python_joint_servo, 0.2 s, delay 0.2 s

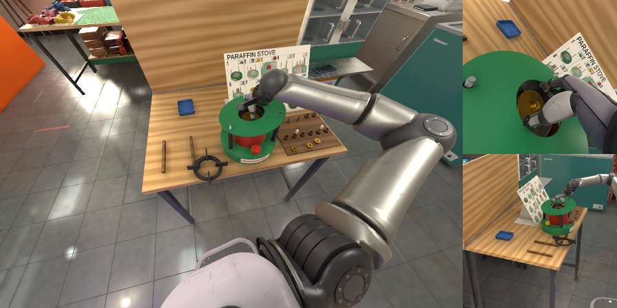R joints 136 70 51 112 -103 -64 51, 513 -264 167, 0 0 -100, 99 -14 0, 76, tips 12 0 106, 17 88 105, 4 89 105, -10 88 103. Torso joints 707. Base. Head -22 55. Camera 118 -29 560, 53 -21 -82, -38 -93 0
arm.servo_j([2.366, 1.227, 0.892, 1.959, -1.804, -1.117, 0.899])
arm.gripper.move(0.076)
arm.move_thumb(0.012, 0.000, 0.106)
arm.move_index(0.017, 0.088, 0.105)
arm.move_middle(0.004, 0.089, 0.105)
arm.move_ring(-0.010, 0.088, 0.103)
torso.move(0.707)
base.move(0.000, 0.000, 0.000)
head.move(-0.386, 0.961)

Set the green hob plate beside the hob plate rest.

arm.servo_j([2.357, 1.228, 0.886, 1.961, -1.814, -1.104, 0.902])
arm.gripper.move(0.081)
arm.move_thumb(0.017, -0.036, 0.089)
arm.move_index(0.018, 0.090, 0.104)
arm.move_middle(0.001, 0.115, 0.094)
arm.move_ring(-0.012, 0.103, 0.096)
head.move(-0.384, 0.961)
